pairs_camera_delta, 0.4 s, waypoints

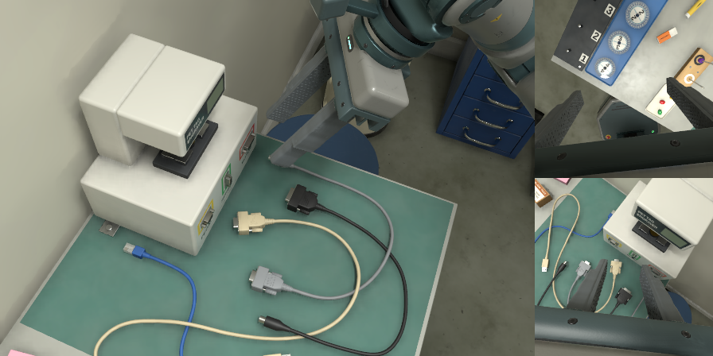R 17 -50 619, -52 45 72, -8 -87 49, 50. L -115 452 214, -4 54 84, -32 -80 50, 128. Camera 707, 5 -54 -84

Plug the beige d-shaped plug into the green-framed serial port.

R: position x=+0 y=+12 z=+19 | L: position x=-1 y=+12 z=+18 rotation rx=+0.0 ry=-0.1 rz=+0.0
